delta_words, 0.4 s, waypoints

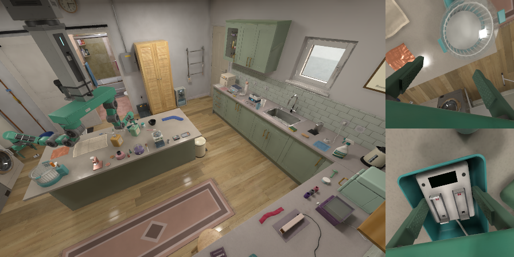R -990 1402 1825, 0 100 0, 59 0 -81, 89. L -1736 1070 1008, 0 100 0, -25 0 -97, 104. Base. Camera 2287, -2 63 78, 100 4 0

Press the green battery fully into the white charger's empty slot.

R up 34 tipaway 0 L right 0 B500500500
